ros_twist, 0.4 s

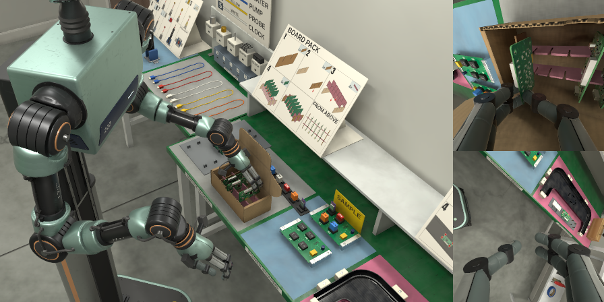R 440 -216 291, 47 15 -87, 89 -8 46, 20, tips 0 -19 145, 12 18 146, -12 18 146. L 422 295 87, 53 -4 -85, -57 72 -39, 0, tips 0 0 142, 12 -13 148, -12 -13 148. Base. Camera 656 -916 1341, -20 72 -67, 96 26 0

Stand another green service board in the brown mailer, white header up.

right_twist: {linear: {x: 0.000, y: 0.000, z: 0.000}, angular: {x: 0.00, y: 0.00, z: 0.00}}
right_gripper: {position: 0.020}
right_thumb: {thumb_x: 0.000, thumb_y: 0.000, thumb_z: 0.000}
right_index: {index_x: 0.000, index_y: 0.000, index_z: 0.000}
right_middle: {middle_x: 0.000, middle_y: 0.000, middle_z: 0.000}
left_twist: {linear: {x: 0.002, y: 0.001, z: -0.011}, angular: {x: -0.05, y: 0.01, z: 0.00}}
left_gripper: {position: 0.000}
left_thumb: {thumb_x: 0.000, thumb_y: 0.000, thumb_z: 0.000}
left_index: {index_x: 0.000, index_y: 0.000, index_z: 0.000}
left_middle: {middle_x: 0.000, middle_y: 0.000, middle_z: 0.000}
cmd_vel: {linear: {x: 0.000, y: 0.000}, angular: {z: 0.000}}
